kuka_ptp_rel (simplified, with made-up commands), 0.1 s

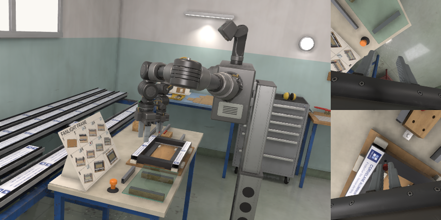R joints 81 39 -110 99 -66 -11 16, 481 -293 916, 0 0 -100, -73 -68 0, 12. L joints 125 67 -124 125 -81 9 5, 393 441 1127, 0 0 -100, -65 76 0, 50. Torso joints 875. Base. Camera 63 1695 1593, 19 -95 -25, -97 -22 11

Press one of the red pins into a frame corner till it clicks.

R: PTP_REL {A1 -0.04, A2 0.03, A3 -0.01, A4 -0.06, A5 0.06, A6 -0.01, A7 -0.09}
R: GRIP(0.0)
L: PTP_REL {A1 0.01, A2 -0.01, A3 0.01, A4 0.05, A5 -0.01, A6 0.01, A7 0.06}
